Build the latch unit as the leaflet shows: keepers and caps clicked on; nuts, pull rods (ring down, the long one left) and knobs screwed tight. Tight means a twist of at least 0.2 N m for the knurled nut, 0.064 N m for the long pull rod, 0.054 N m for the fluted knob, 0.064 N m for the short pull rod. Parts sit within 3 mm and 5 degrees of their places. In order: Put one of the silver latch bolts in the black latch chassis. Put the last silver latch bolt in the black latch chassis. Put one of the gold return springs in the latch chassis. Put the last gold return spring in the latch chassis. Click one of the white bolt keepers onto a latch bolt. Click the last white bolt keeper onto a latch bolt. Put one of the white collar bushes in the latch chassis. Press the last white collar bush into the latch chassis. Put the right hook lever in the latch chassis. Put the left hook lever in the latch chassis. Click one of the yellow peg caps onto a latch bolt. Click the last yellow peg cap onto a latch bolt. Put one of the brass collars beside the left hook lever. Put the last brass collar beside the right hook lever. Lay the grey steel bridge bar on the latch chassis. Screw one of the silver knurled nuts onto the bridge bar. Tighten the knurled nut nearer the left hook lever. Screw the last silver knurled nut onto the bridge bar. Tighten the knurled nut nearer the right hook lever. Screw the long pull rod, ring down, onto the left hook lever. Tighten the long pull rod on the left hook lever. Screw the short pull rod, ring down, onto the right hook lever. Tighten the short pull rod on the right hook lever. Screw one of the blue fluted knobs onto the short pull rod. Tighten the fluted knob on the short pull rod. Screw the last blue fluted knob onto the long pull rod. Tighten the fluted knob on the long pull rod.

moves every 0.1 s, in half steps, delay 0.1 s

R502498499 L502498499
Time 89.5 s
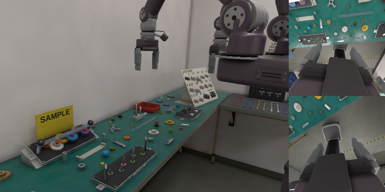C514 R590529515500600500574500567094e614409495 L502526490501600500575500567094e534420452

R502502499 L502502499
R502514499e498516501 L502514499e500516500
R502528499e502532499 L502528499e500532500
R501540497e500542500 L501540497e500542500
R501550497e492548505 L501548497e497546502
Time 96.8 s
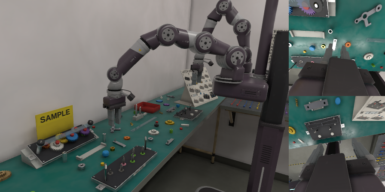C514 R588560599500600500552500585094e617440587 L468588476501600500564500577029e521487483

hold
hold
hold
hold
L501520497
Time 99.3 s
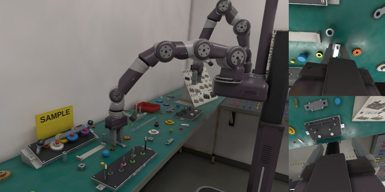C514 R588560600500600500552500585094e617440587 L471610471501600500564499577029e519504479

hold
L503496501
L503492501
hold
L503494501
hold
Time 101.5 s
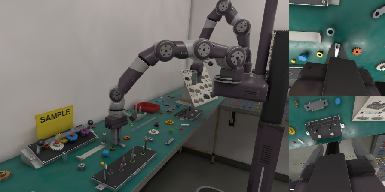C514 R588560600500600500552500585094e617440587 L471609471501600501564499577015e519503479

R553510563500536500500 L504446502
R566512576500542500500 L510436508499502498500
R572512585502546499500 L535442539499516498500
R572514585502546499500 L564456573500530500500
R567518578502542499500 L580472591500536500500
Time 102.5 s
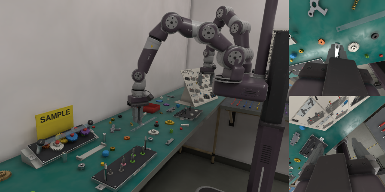C514 R614568632500600500592501538094e627446610 L496592500500600499589500546015e528473498

L587494598502538499500
L587494598501538497500
L586492599501538497500
L586492599502538499500
L587494598502538499500
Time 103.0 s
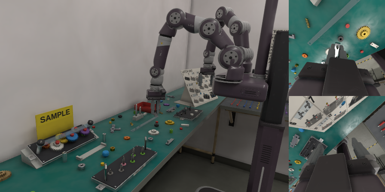C514 R615569632500600500593500537094e627446611 L517590524500600499599500516015e538467519

L587494598502538499500
L587492598503538498500
L586492599503538498500
L586494599501538497500
L587496598501538497500
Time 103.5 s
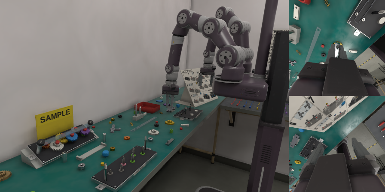C514 R615569633500600500593500537094e627446611 L542588553500600499597500477015e555464539

L582500590502536499500
L570504579503530498500
L546512553503522498500
L525518527502512499500
R500498496 L510514508502506499500
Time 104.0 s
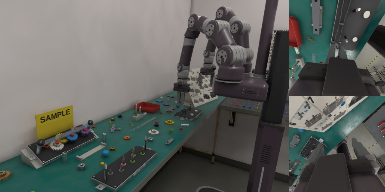C514 R615569633500600500593500537094e627446611 L561589574500600499586499450015e571467552

hold
L500500500
hold
hold
L501498497
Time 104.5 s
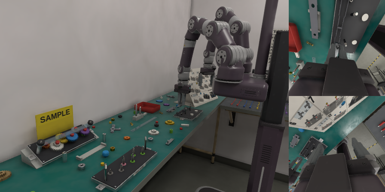C514 R615569632500600500593500537094e627446611 L562591576501600499585499448015e571469554

L500498496
R501496494
L500498496
hold
hold
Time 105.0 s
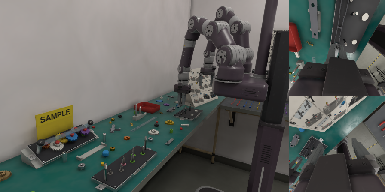C514 R615568632500600500593500537094e627446611 L562591576501600499585499447015e571469554

hold
L500522500
L498542501
L497548499
L499542498
L501524497
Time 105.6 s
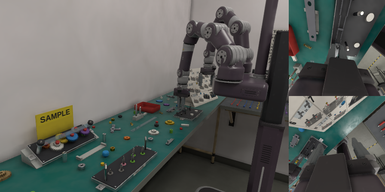C514 R615569632500600500593500537094e627446611 L561599576501600499585499447015e570476557

L502506496
hold
hold
hold
L501502497
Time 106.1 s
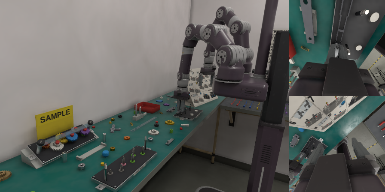C514 R615569632500600500593500537094e627446611 L561602576501600499585499448015e569478558

L502504496
L504506495
L502504496
L502504499
hold
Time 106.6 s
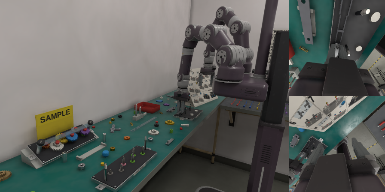C514 R615569632500600500593500537094e627446611 L562604576501600499585499448015e569480558

L501502497
L501498497
hold
hold
hold
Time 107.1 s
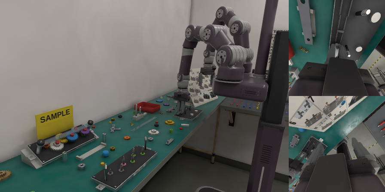C514 R615569632500600500593500537094e627446611 L562604576501600499585499448015e569480558

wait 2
L500500496
hold
L500500496498498501500
hold
L502498499500500500500
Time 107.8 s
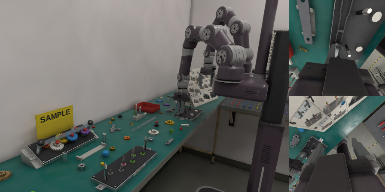C514 R615569632500600500593500537094e627446611 L562604576500600499586499448015e569480558

hold
L502498499
L500498500
L499498498
hold
hold
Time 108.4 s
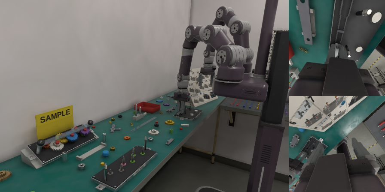C514 R615569632500600500593500537094e627446611 L562604576501600499585499448015e569480559

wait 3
L501500497
L501502497
L501504497
hold
L501498497
hold
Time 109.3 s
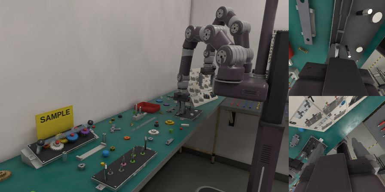C514 R615568632500600500593500537094e627446611 L562605576500600499585499448015e569481559

hold
hold
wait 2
L501498497500500500514
L501498497500500500504
hold
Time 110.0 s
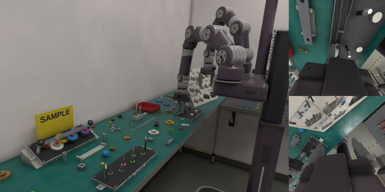C514 R615569632500600500593500537094e627446611 L562605576500600499585499448017e569481559

hold
L502490499
L499474498
L499456498
L501438497
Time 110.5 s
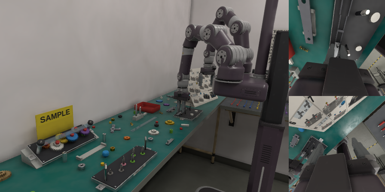C514 R615569632500600500593500537094e627446611 L562602576500600499585499448019e569478558

L486436483
L453452454
L426474429
L413492418
L411502414
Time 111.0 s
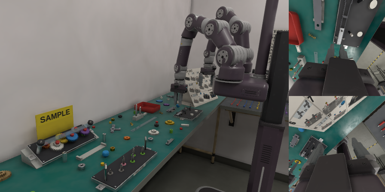C514 R615569632500600500593500537094e627446611 L553589568501600499585499448019e564466548

L413504413498498501500
L418504410499498503500
L429504401
L445504390
L465504384
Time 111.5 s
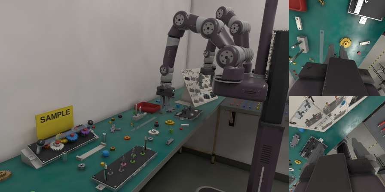C514 R615569632500600500593500537094e627446611 L530590544501600500586499449019e547467532

L487504380498498501500
L503504376
L515504376
L516504378
L515504380
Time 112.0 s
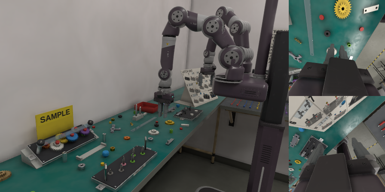C514 R615568632500600500593500537094e627446611 L527592513500600500586500449019e538466510

L514502379
L513504384
L512510397
L507516422
L502522458497498499500
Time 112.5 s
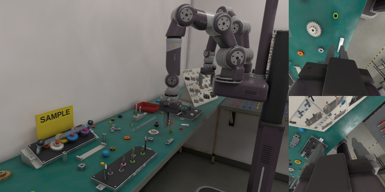C514 R615568632500600500593500537094e627446611 L532595482500600501586500449019e539468483

L499520484
hold
hold
hold
hold
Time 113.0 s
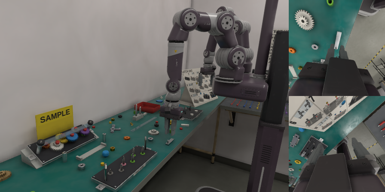C514 R615568632500600500593500537094e627446611 L532599477501600500587499450019e541472479

L502500499501500502510
hold
hold
hold
L500506496
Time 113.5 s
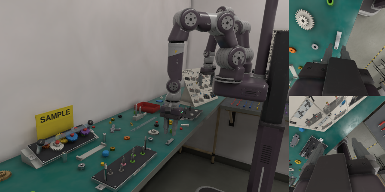C514 R615568632500600500593500537094e627446611 L532599477500600500587500450029e541472479

L494526487500502500500
L494538483
L496536491
L499528498
L503522501
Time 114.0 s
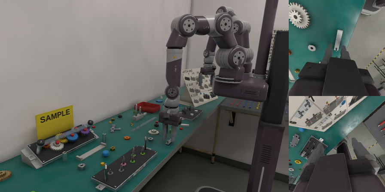C514 R615568632500600500593500537094e627446611 L531606474501600500586500449029e539479476

L502512499
hold
L500500500
hold
hold
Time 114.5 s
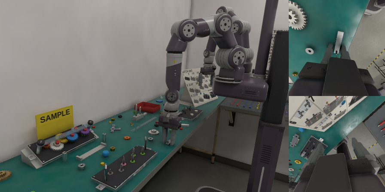C514 R615568632500600500593500537094e627446611 L531609474500600500586500449029e539483476

hold
hold
L503498501
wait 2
L501498502500500500494
hold
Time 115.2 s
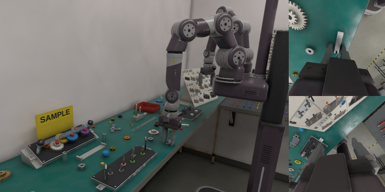C514 R615568632500600500593500537094e627446611 L531609474500600500586500449027e539483477

L502498499500500500494
hold
L503500501500500500494
hold
hold
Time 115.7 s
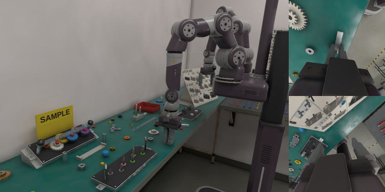C514 R615568632500600500593500537094e627446611 L531609475500600500586500449015e539483477

hold
R524486515500512500500 L502454499500500500494
R548478533500524500500 L500414507
R570486550500532500500 L502422547
R579498559500536500500 L503452589
R563512545500530500500 L500474614
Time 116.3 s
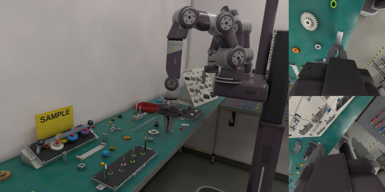C514 R626566640500600500598500519094e633445612 L531595481500600499586499449015e540470481

R537520528502520499500 L500490621
R518514512501512497500 L502496620
L502498618
L504498617503502501500
L506498620
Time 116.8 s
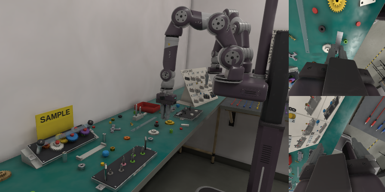C514 R633569645500600500600500505094e638448618 L530592510501600499586499449015e541466508

L507498622
L507496622
L515494619
L527492619
L545492614
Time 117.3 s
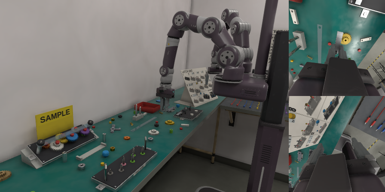C514 R633569645500600500600500505094e638447618 L531591542500600498586499449015e547467531

L560492604
L572492596
L581492593502502499500
L584492589
L584492586
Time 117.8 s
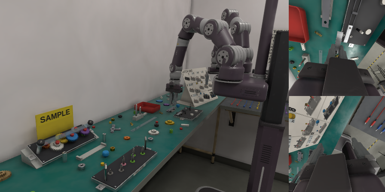C514 R633569645500600500600500505094e638447618 L550590572499600498585500448015e563468548

L585492588
L584494589
L582504585
L575520575
L547544546
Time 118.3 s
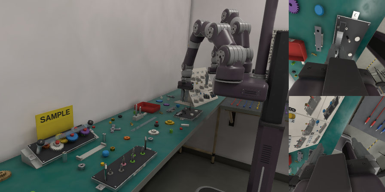C514 R633569645500600500600500505094e638447618 L572590596499600498585499448015e580473559

L517562515
R500498496 L502552499
L499532498
hold
L502502499
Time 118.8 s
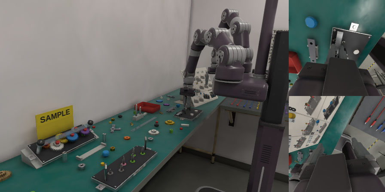C514 R633569645500600500600500505094e638447618 L575602600500600498585499448015e583485565

hold
hold
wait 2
L500498496
hold
hold
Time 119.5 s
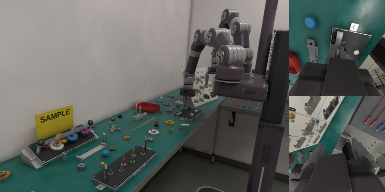C514 R633569645500600500600500505094e638447618 L575602599500600499585499448015e583485565

hold
L501500497
L502504496
L502506496
L501506497
L501504497
L501502497
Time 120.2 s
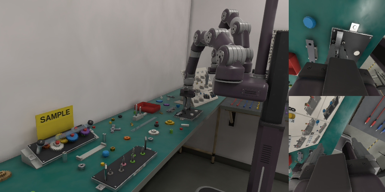C514 R633569645500600500600500505094e638447618 L576604599500600499585500448015e583486566

L501502497
L501504497
L501498497
L501498497500500500500
hold
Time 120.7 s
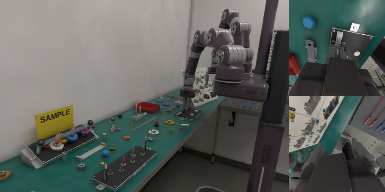C514 R633569645500600500600500505094e638447618 L576604599500600499585500448015e583487566

hold
hold
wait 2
L502500496500502500500
L505500497
hold
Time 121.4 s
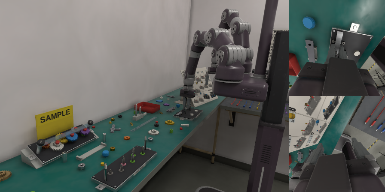C514 R633569645500600500600500505094e638447618 L576604599500600499585500447015e583486566

L502500499
L499498498
hold
L498498497
hold
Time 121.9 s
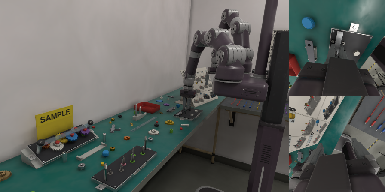C514 R633569645500600500600500505094e638447618 L576604599500600499585499447015e583487566

L500498496
hold
L501498497
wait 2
L501500497
hold
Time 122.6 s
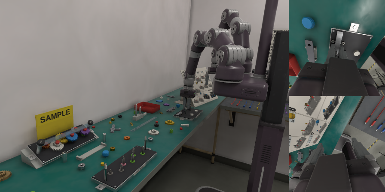C514 R633569645500600500600500505094e638447618 L576604599500600499585500447015e583487566

L501502497
L501504497
hold
L501498497
hold
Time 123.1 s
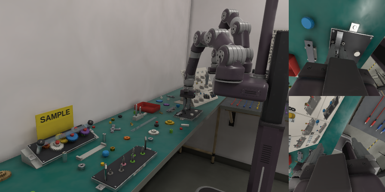C514 R633569645500600500600500505094e638447618 L576605599500600499585500447015e583487566

hold
hold
hold
hold
L501498497500500500514
L501498497500500500504
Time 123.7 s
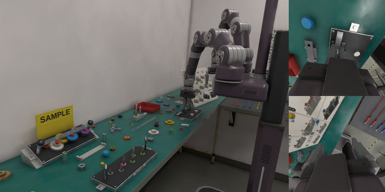C514 R633569645500600500600500505094e638447618 L576605599500600499585500447018e583487566

hold
hold
L501492497
L499476498
L499454498
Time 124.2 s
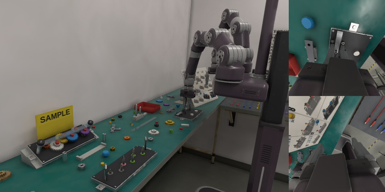C514 R633569645500600500600500505094e638447618 L576604599500600499585500447019e583487566

L502434499
L480434491500486500500
L438454478500454500500
L404478469500430500500
L389498465500422500500
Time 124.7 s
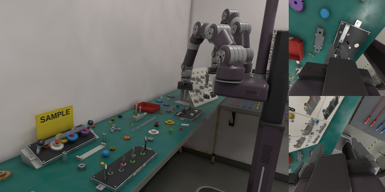C514 R633569645500600500600500505094e638447618 L567590597500600500595500467019e580475560

L385506462500422500500
L387510461500420500500
L391512464498424501500
L400518467498430501500
L423524473499444503500
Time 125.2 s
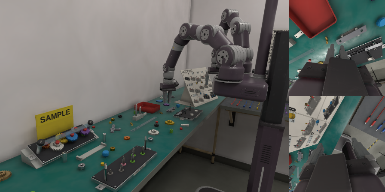C514 R633569645500600500600500505094e638447618 L537593588501600499593499538019e560478554

L458530482501466502500
L483526492501484502500
hold
hold
hold
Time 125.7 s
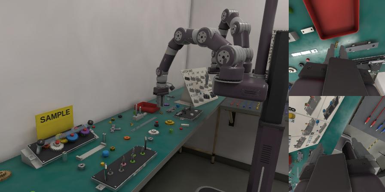C514 R633569645500600500600500505094e638447618 L529598585501600499582500558019e553485552

L501500497
hold
hold
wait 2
L507518488500506500505
L511538481500510500500
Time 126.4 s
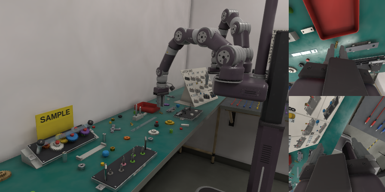C514 R633569645500600500600500505094e638447618 L529598585501600500582500558019e553485552

L509542485500508500500
L503532493
L501524497
L501518497
hold
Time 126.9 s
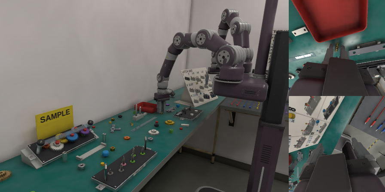C514 R633569645500600500600500505094e638447618 L530608583501600499585500553024e552492553

hold
hold
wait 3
L500498500
hold
hold
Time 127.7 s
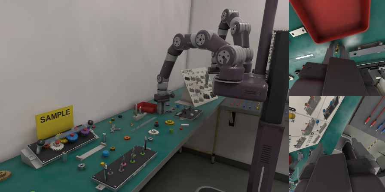C514 R633569645500600500600500505094e638447618 L531609583501600499585500553024e552493554

hold
L501498497500500500496
hold
L501498497500500500496
hold
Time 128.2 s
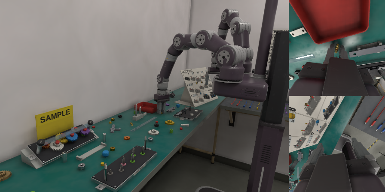C514 R633569645500600500600500505094e638447618 L531609583501600499585500553016e552493554

L501498497500500500496
hold
L501498497500500500497
hold
L502498499501500502497
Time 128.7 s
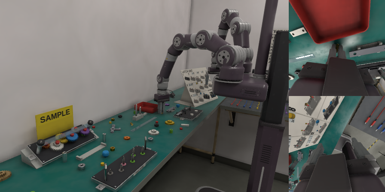C514 R633569645500600500600500505094e638447618 L531609583501600499585500553010e552493554

hold
hold
hold
L499484498
L499468498
